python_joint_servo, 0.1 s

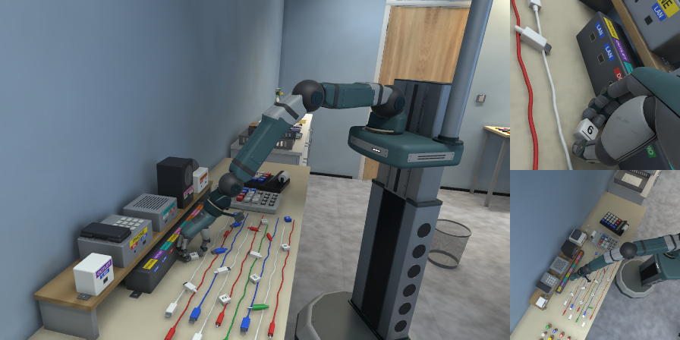R joints -9 81 62 -2 -5, 756 125 816, 5 -5 -100, 97 23 4, 26, tips 15 23 124, 24 65 126, 7 63 125. Torso joints 776. Base. Camera 847 963 1373, -29 -90 -32, -96 29 5
arm.servo_j([-0.160, 1.405, 1.083, -0.033, -0.092])
arm.gripper.move(0.026)
arm.move_thumb(0.015, 0.023, 0.124)
arm.move_index(0.024, 0.065, 0.126)
arm.move_middle(0.007, 0.063, 0.125)
torso.move(0.776)
base.move(0.000, 0.000, 0.000)

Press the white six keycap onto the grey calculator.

arm.servo_j([-0.154, 1.413, 1.066, -0.014, -0.082])
arm.gripper.move(0.006)
arm.move_thumb(0.015, 0.028, 0.124)
arm.move_index(0.024, 0.059, 0.126)
arm.move_middle(0.006, 0.058, 0.125)
